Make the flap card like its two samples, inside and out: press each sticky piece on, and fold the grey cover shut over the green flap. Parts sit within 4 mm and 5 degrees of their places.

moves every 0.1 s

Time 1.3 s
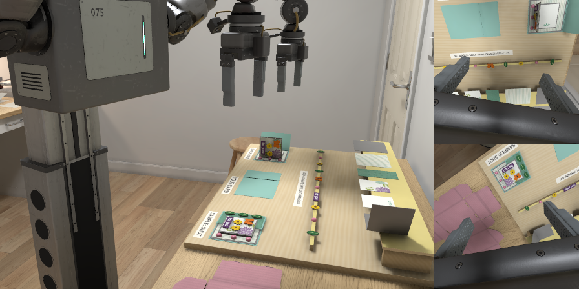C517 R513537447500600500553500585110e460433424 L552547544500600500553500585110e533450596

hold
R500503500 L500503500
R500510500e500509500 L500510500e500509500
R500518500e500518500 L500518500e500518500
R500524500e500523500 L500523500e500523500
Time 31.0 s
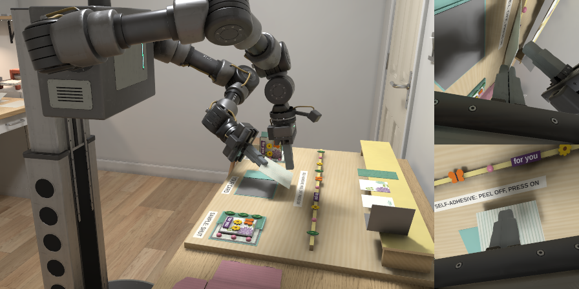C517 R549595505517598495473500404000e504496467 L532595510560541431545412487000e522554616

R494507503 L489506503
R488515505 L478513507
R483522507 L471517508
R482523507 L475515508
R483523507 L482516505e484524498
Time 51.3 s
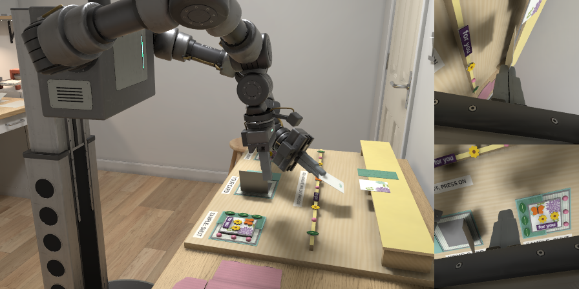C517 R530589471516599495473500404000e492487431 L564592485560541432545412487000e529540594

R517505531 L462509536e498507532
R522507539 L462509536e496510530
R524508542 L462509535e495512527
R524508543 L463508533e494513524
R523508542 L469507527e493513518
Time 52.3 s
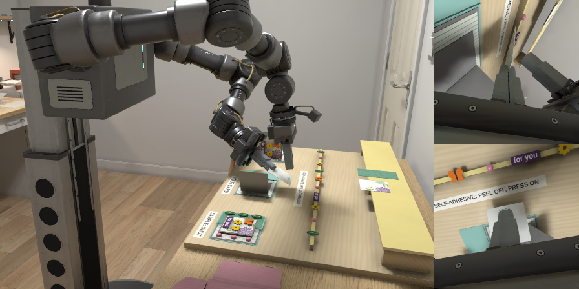C517 R549595506516599495473499404000e504497467 L538597509560541431546412488000e525548613

hold
R500499500
hold
R496504502 L495502501
R489511504 L487506504
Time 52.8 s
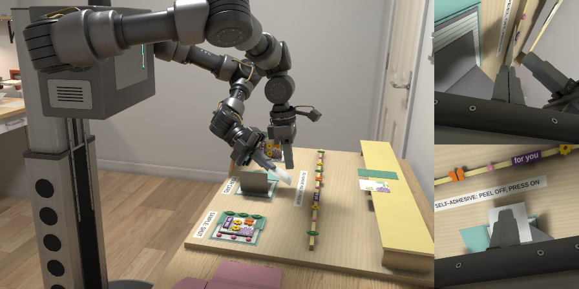C517 R549596506516599495473500404000e504497467 L537598508560541431546412488000e525548613

R481519506 L479509506
R477522508 L474511508
R477523509 L474512508e479538503
R480520508 L477511507500499499500e478537504
R485517506 L484509505e483527502
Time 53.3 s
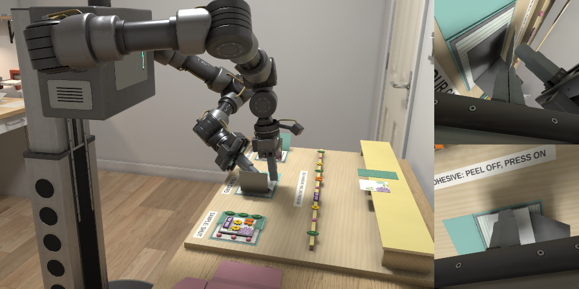C517 R538606509516599495473500404000e505504467 L526603512560541432546412487000e517563614

R493513502 L491510502
R498512500 L497509501
R501510499
R500507500 L500504500
R500507500
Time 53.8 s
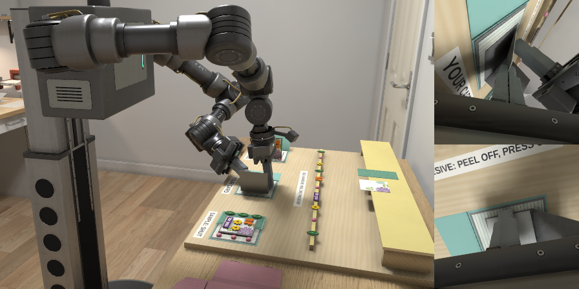C517 R537610510517598495473500404000e505507467 L523605513562539432544411488000e513568614

L500503500500500502514
hold
hold
hold
L496499501
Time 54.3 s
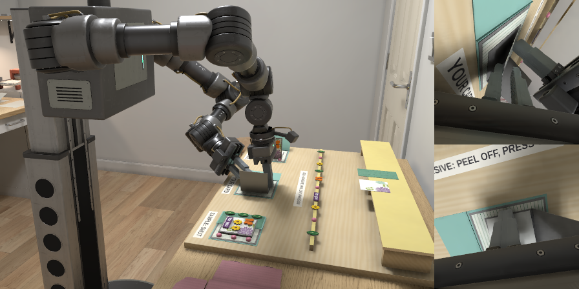C517 R536611510516599495473500404000e505507468 L523606513561540432545411488014e513568614

L486499504
L480498509
L482494516e479521516
R500500500 L485491524499501498531e473520531
R500495500 L484489532497504494500e470515546
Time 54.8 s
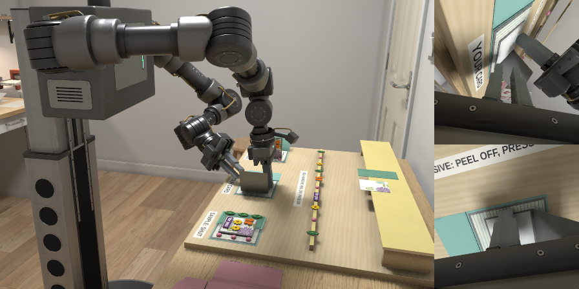C517 R536611510516599495473500404000e505507468 L515604519561540431545411488014e505576621

R497491501500500499526e499489499 L485491535495507490500e476502551
R490490503 L487494532494509488500
R486493503 L490497528493510487500
R485498503 L491499526493510487500
R489502502 L491501527494510488500
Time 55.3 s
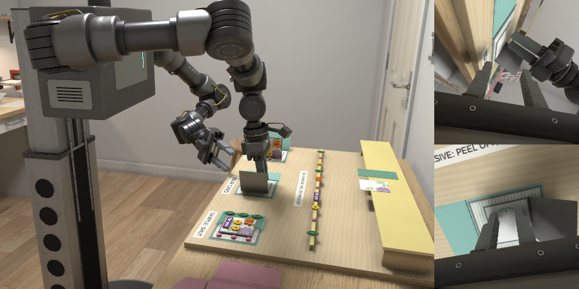C517 R532608511517598495473500404026e505504467 L509601535556521420524403492045e496572644

R494506502 L492504528494509489500
R498509501 L494508525495507490500e484491527
R500510501 L496513519497505494500
R500508500 L499515513
L501513505499501499500
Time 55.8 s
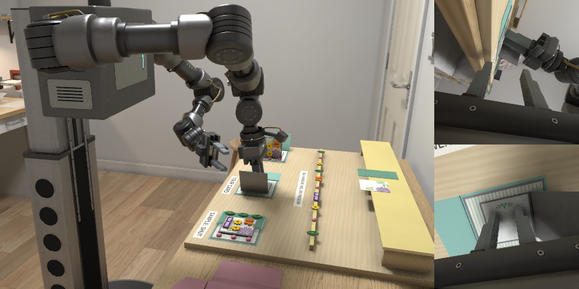C517 R530611512517598495473500404026e505506468 L506606546549508413510401497045e490568655

R500504499 L501510501
hold
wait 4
L501500499
hold
L501500499
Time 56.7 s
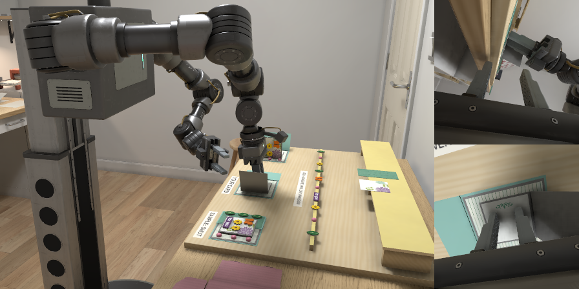C517 R530611512517598495473500404026e505507468 L506608546549507413510401497045e490569655

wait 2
R500503499
R499502500
R491502502
R481502505
R472502507
R468502509
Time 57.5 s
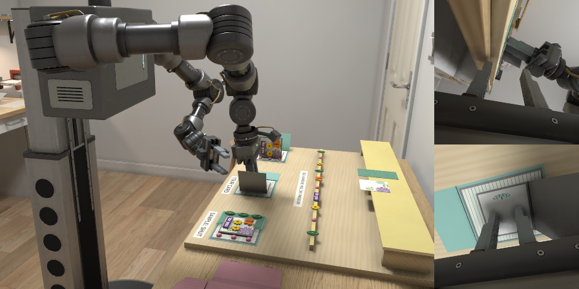C517 R524611513518598495473500404026e505506468 L506608546549507413510401497045e490569655

R467502509
R470502508
R474502507500500501500e500500510
R477502506
R485502504
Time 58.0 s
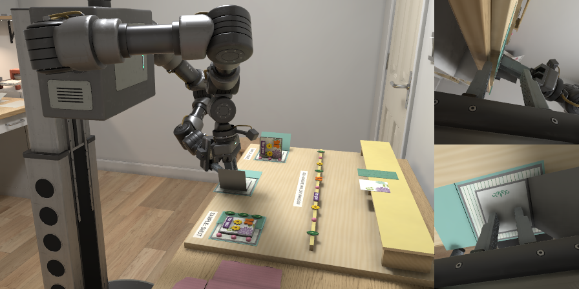C517 R510611517517598495473500404026e505507472 L506608546549507413510401497045e490570655

hold
hold
hold
R499498500
R500494500
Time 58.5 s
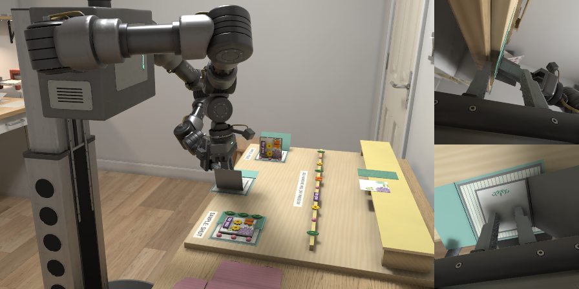C517 R509611518517598495473500404026e505507473 L506608546549507413510401497045e490569655

R509494497
R517498494
R514505495
R506509498
R500507500
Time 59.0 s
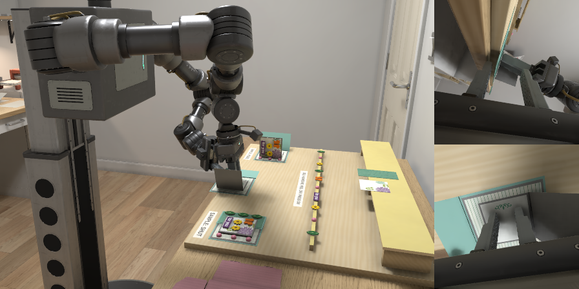C517 R514611516517599495473500404026e505507471 L506608546549507413510401497045e490569655

hold
hold
hold
R500503500
R498502501
R490502503
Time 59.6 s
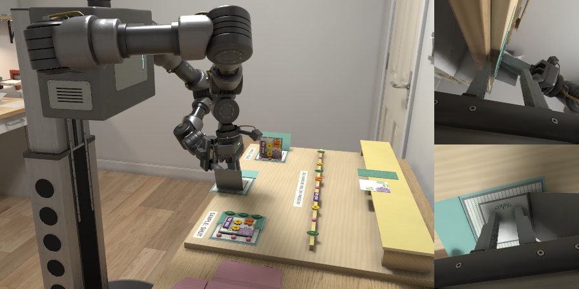C517 R514611516517598495473500404026e505507471 L506608546549507413510401497045e490570655

R482502505
R486502504
hold
R498502500
hold
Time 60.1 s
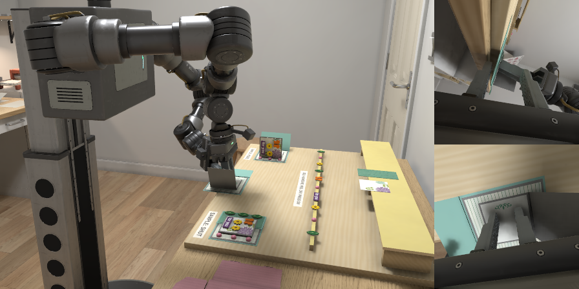C517 R509611518517598495473500404026e506507473 L506608546549507413510401497045e490569655

hold
L501493498503496505500
L501486496505492509500
L501480494506491512500
L500480494507491513500
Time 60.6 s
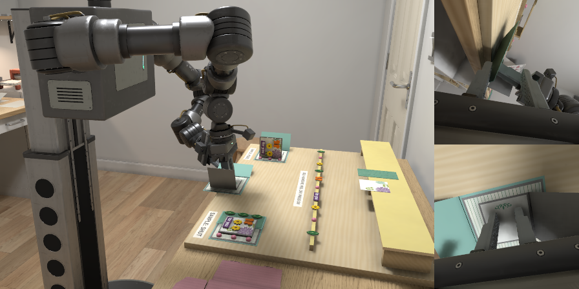C517 R509611518517598495473500404026e506507473 L507604545554517418521402493045e490569655

L501481494507491513500
R500502500 L502484495506492511500e505507486
R509502497 L510490494504494508500e511500487
R519502494 L520496493502496505500e518491489
R527502492 L527501492501497503500e522485491
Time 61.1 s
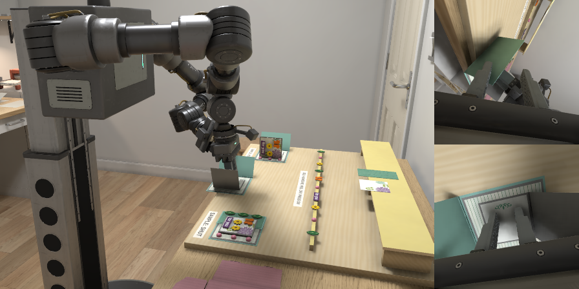C517 R512611517517598495473500404026e506507471 L511597542559534427538408488045e495570649

R529502492 L528501492501498503500e524481492
R530502491 L528500492502498503500
R529502491 L528500492502498503500
R527502491 L526500493502498503500
R523502492 L523500494502498503500
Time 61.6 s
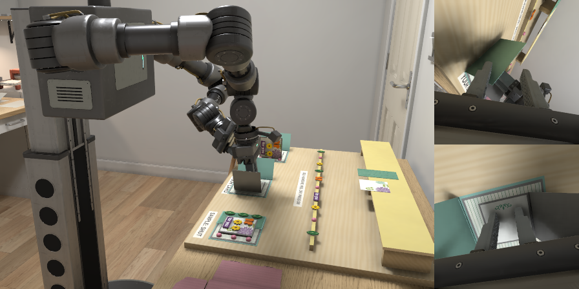C517 R527611513516599495473500404026e505507468 L525597538560539430543411488045e506559645

R515502495 L514500497
hold
hold
hold
hold
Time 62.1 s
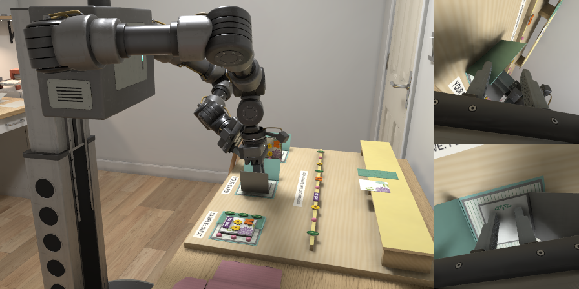C517 R531611512517599495473500404026e505507467 L528597537560541431545412487045e509556644

R500497500 L498497493500499500500
R502491500500500500474e499490501 L496494486500497500500e503513482
R509485497 L494496480
R517480493 L494501478
R525475486 L494505479
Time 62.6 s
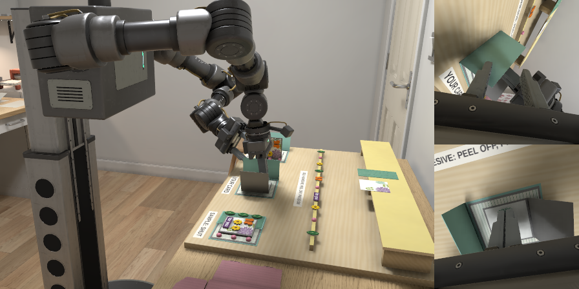C517 R533607511516599495473500404001e505503467 L527596531562541433545412488045e510562636

R528471479 L495507481
R519474467500499500500 L496507483
R507479458 L496508484
R497484451500499500500 L496509486
R492488452500499500500e487484459 L496510488
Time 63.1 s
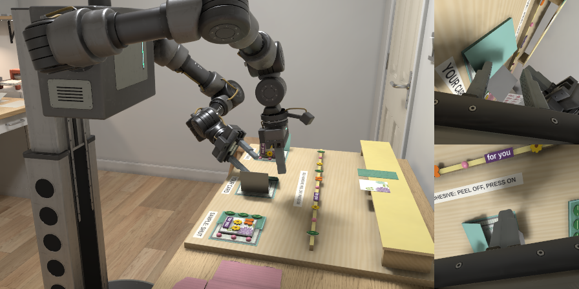C517 R542594493517599496474500403000e502494452 L524600522562541433545412488045e509569627

R492491460500499500500 L498508493
R494494472500499500500 L499506498
R497497485 L500505501
L500505500e502499499
L500503500
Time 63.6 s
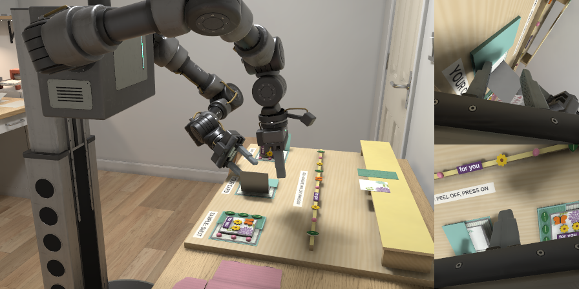C517 R539591480517598496476500403000e497490441 L524603520562541433545412488045e508571625

L500500500
L499496500
L500490501
L502479503
L507472506500500500471
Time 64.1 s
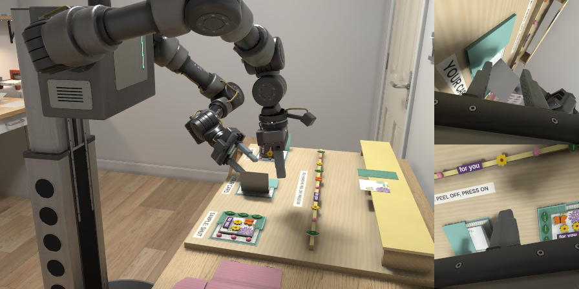C517 R539591480517598496476500403000e498490441 L524600520562541433545412488045e509570625

L522469506e526456511
L538474504500501500500e536433513
R500500500 L551482501e534427510
L556491500e524439506
L557495500e516452502
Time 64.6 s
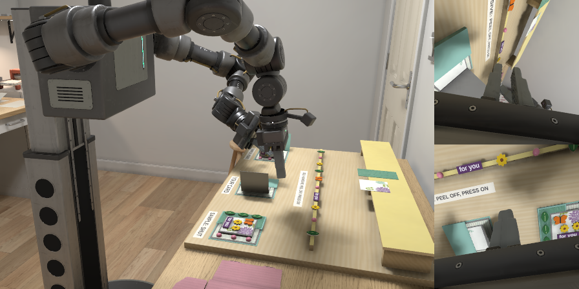C517 R539591480517599496476500403000e498490441 L544588522562540432545411488016e522542630

L556495500e511464500
L555495499500501501500e508474496
L556495498e507480493
L557495498e507483489
L554495498
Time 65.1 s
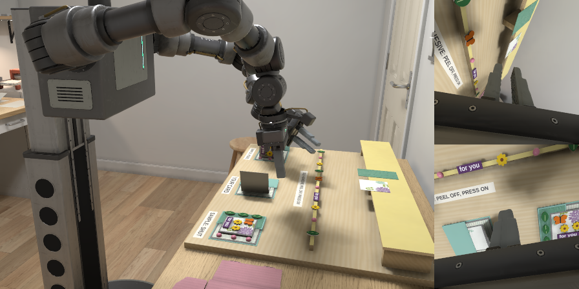C517 R539591480517598496476500403000e498490441 L573586521561541432545412488016e527529627

L545495498500501500500
L532496499
L518498500
L506499500
hold
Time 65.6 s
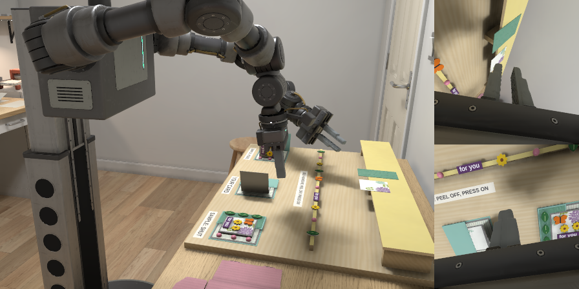C517 R539591480517598496476500403000e498490441 L588584521560541431545412488016e528528623

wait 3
L499500500
hold
L499500500
hold
hold
L504508495
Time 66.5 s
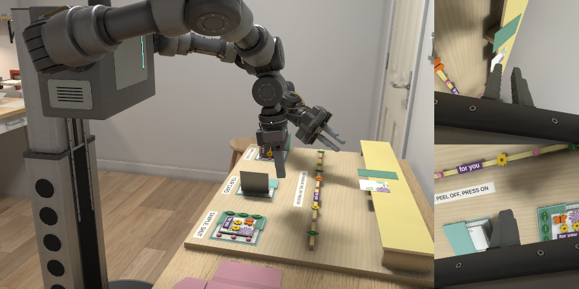C517 R539591480517599496476500403000e498490441 L587585521560541431545412488016e528528623

L509516490
L513524485
L515525484
L513524485e501515473
L511518488
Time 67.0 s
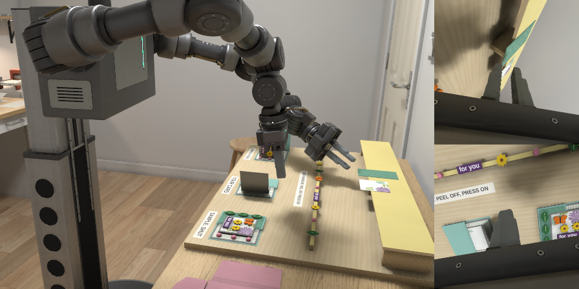C517 R539591480517599496476500403000e498490441 L594596513560541431545412488016e529536612

L511512490
L512508492
L513505492
L513503494
L508496496
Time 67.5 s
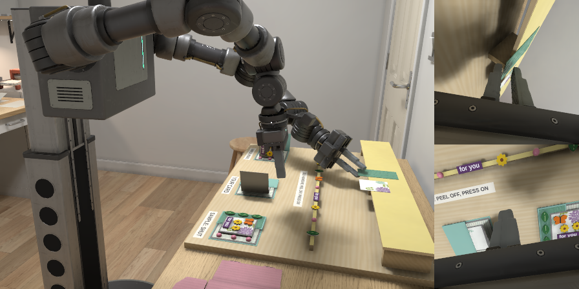C517 R539591480517599496476500403000e498490441 L600600509560541431545412488016e529540604

L503490499
L501490500
L500495500
hold
L500500500500500500484
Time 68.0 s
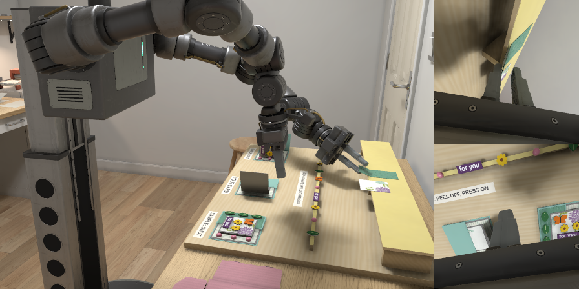C517 R539591480517599496476500403000e498490441 L601597509560541431545412488016e529538604

hold
hold
hold
hold
L500496500
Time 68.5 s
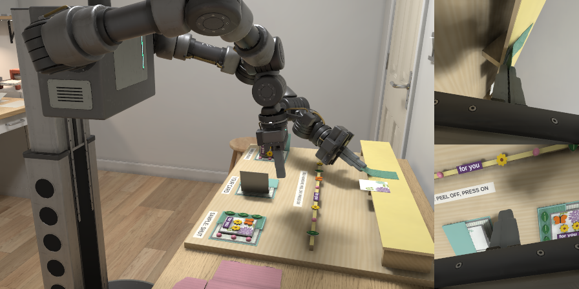C517 R539591480517598496476500403000e498490441 L601597509560540431545412488001e529538604

L500493500
L500494500
hold
hold
L498488500
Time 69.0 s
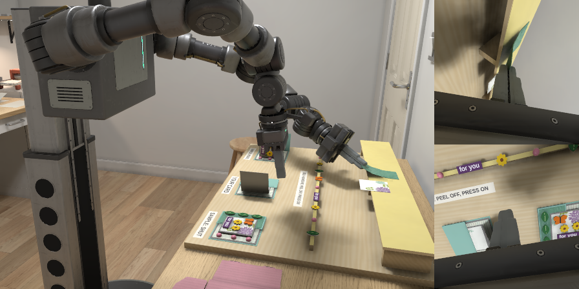C517 R539591480517599496476500403000e498490441 L601595509560541431545412488001e530537604

L495477501
L486473503
L474480504e502482519
L462491505e500490520
L453502506e497499522
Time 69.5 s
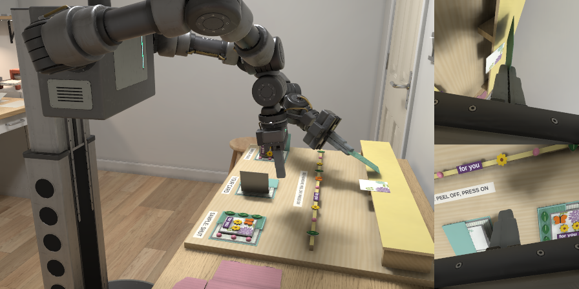C517 R539591480517599496476500403000e498490441 L588586511560540431545412488001e530529613

L447508506500500500500e495507521
L447508507500499500500e495509517
L446508507e495510514
R500500502 L446509507
R505501512 L446509506
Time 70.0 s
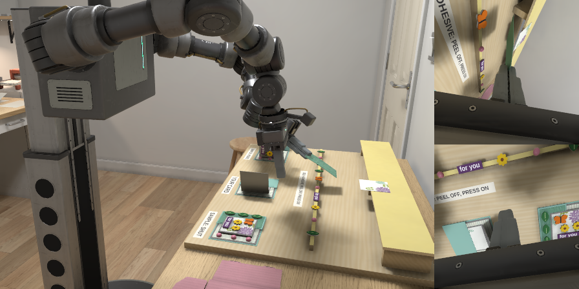C517 R539591480517599496476500403000e498490441 L563589514561541432546412488001e528534622

R510503526 L447508506e492523506
R515505540 L447508508500499500500e491527503
R518505548 L448508508e488534501
R519506552 L456507506e486536499
R518506551 L469505503e487532497
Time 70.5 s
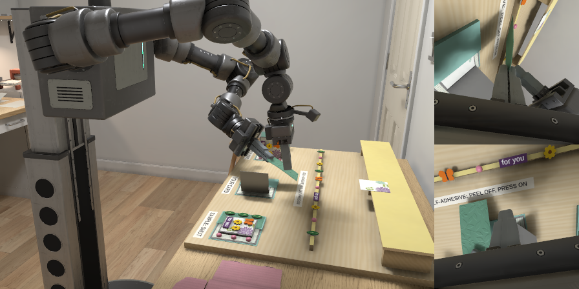C517 R548594503516599496476500403000e503494460 L536593518562541433546412488001e522548623

R515505543 L483503501e491520498
R511503531 Le496509499
R506501516
R502501505 L500500499
hold
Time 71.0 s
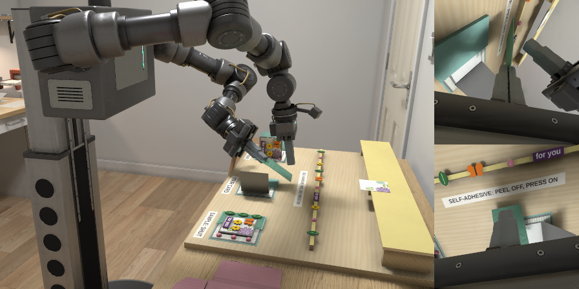C517 R551595514517599496476500403000e505498475 L533594518562541433546412488001e520553623

hold
hold
R496505502 L490504503
R492511503 L480508506
R489515504 L475510507e481532500
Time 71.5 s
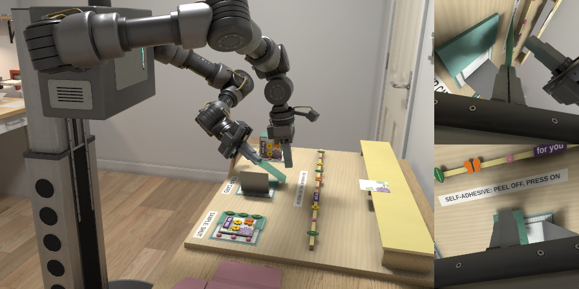C517 R549598514517599496476500403000e505500475 L528596519561541433546412488001e517558623

R488515504 L477509506e481530499
R489515504 L484512504e485522499
R488516504 L492514502e490515500
R490515504 L496514501
R491513504 L495514502
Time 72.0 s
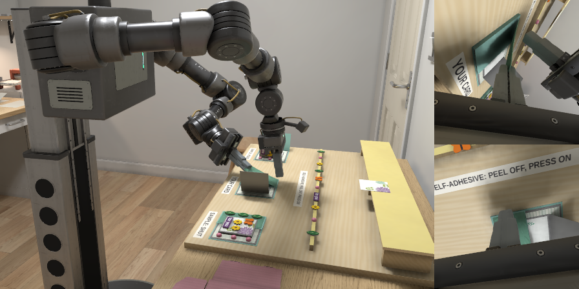C517 R544605516517599496476500403000e505504475 L522602521562541433546412488001e511569623

R494512502 L495513502
R497511501 L496512501
R500510500
R500509499
L500500500
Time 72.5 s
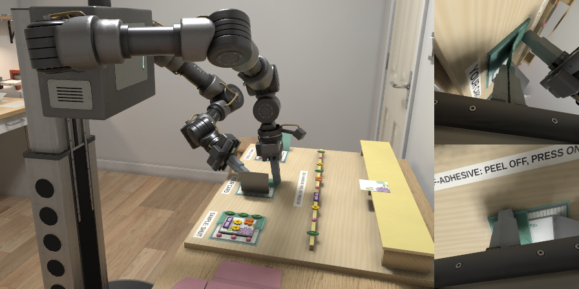C517 R543611517517598496476500403000e506508476 L521606521562541433546412489001e508572623

L500500500500501500513
R500503500
hold
hold
L499500500
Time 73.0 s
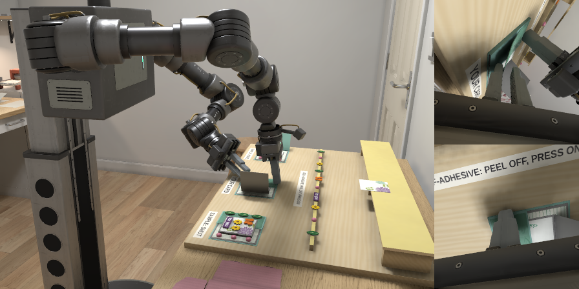C517 R543611517517598496476500403000e506509476 L520606521561541432545412488013e509571624

L491500502
L483500506
L486496516e480514516
R500502500 L497490527501500500514e487499531
R500497500 L506483536502503499500e502474543
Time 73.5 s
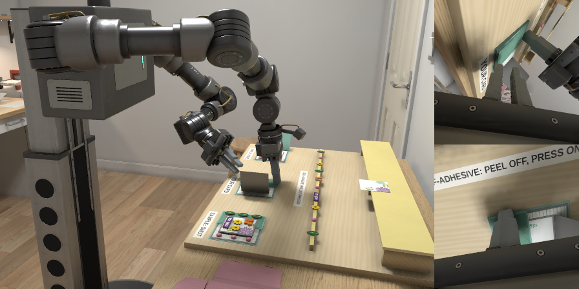C517 R543611517517598496476500403000e506509476 L516604530561542432546412487013e502575630

R498492500 L511479538504507498500e516450547
R490490502 L515481529508511498500e527430541
R480491505 L517483519511514498500e529420531
R475495506 L517487511512515498500e524423521
R477500505 L518489509512515498500e518430514
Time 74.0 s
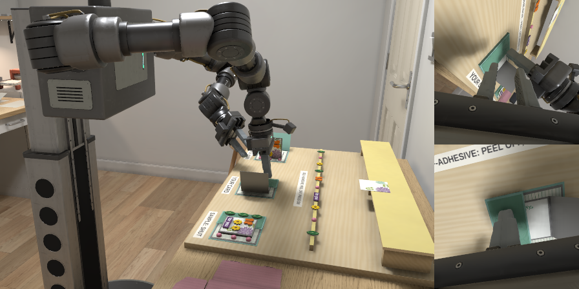C517 R535607519517598496476500403000e505505474 L523595541548550428536414465027e513543649

R485505503 L519490509513515499500e513437509
R495508502 L519490509513515499500e508447506
R500510501 L519490508513515499500e506455500
R500510500 L520491506513515498500e507460494
R500507499 L521492505514514498500e509465492
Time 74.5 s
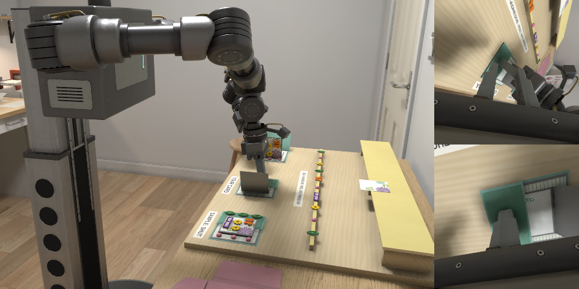C517 R532611520517598496476500403000e506508475 L533590545531564430521423439027e517517651

L521494503514513498500e509473487
L523496501514513498500
R500503499 L524499500515513498500
R500498499 L525501498516512498500
R500492499 L526503496516510498500
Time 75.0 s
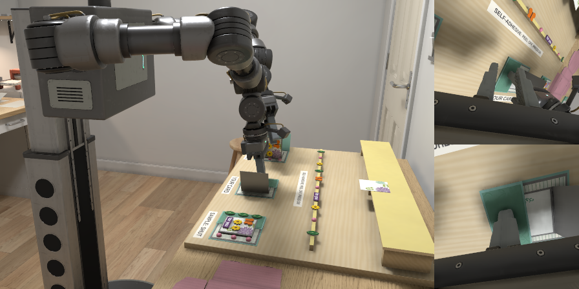C517 R532610520517599496476500403000e506507475 L545589545519580443502442419027e523504641

R503482498 L527505494516509497500
R508474494 L527508492517509497500
R520473484e498479490 L528511490517508497500
R531478474e498483486 L529512489517507497500
R535484465e498489482 L530514488517507496500
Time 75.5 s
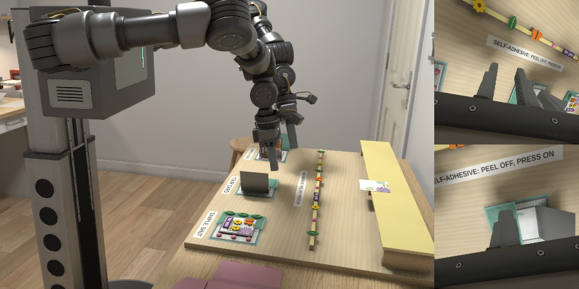C517 R542599512517598496476500403000e505499470 L560594541517593466487468406027e530497617

R532487459500500500528e497491476 L531514488518508496500
R523493453500501499500e496494470 L530514488518507496500e504507440
R514496449 L529512489517507496500e501512441
R505501446 L523511490514506497500e498512450
R501503446500500499500 L517508493511504497500e497512463
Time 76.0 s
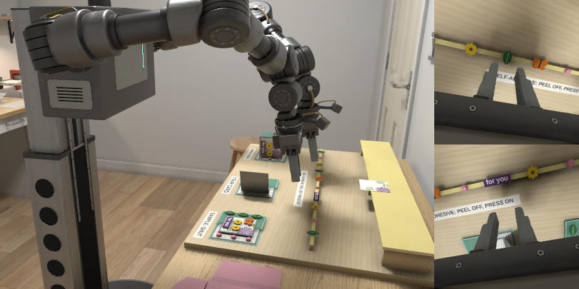C517 R551597487517598496475500403028e503496454 L574600536519598491474496403027e531500588

R499505446 L509504497506502498500
R499505447499501499500
R499505447499501499500 L501500501
R498505447e485509460
R499505446500501499500
